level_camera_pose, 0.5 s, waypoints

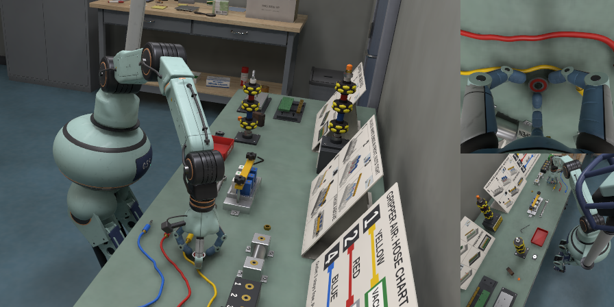R -19 754 1010, 0 100 1, -3 -1 100, 40, tips 0 -28 132, 24 14 132, -24 14 132. Base. Camera 755, 3 42 91, 100 -8 0
R495688503500600501497499600040t500500500i500500500m500500500 B500500500

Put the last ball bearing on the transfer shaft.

R495689503500600500498500600030t500506500i496498500m504498500
